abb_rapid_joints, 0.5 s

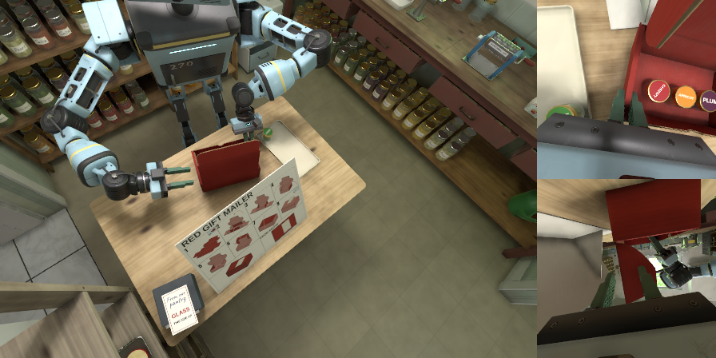R joints 92 47 -64 80 -37 60 -80, 589 -157 141, 7 97 -25, -100 5 -7, 41. L joints 130 31 -109 121 -117 73 -87, 503 100 62, 50 -2 -87, -5 -100 -1, 9. Torso joints 414. Base. Camera 988 -118 950, -34 24 -91, 38 92 10
T_ROB_R: MoveAbsJ [91.8,47.4,-64.1,80.1,-36.6,60.1,-80.4], vmax, fine, tool0;
T_ROB_R: g_MoveTo 40.8;
T_ROB_L: MoveAbsJ [129.6,30.7,-109.3,120.6,-117.0,73.4,-86.7], vmax, fine, tool0;
T_ROB_L: g_MoveTo 8.7;
Set_torso [413.8];
Set_base [0.0,0.0,0.0];

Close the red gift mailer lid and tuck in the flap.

T_ROB_R: MoveAbsJ [97.9,46.4,-60.7,81.5,-30.8,59.7,-74.5], vmax, fine, tool0;
T_ROB_R: g_MoveTo 45.8;
T_ROB_L: MoveAbsJ [129.6,30.7,-109.3,120.6,-117.0,73.4,-86.9], vmax, fine, tool0;
T_ROB_L: g_MoveTo 0.4;
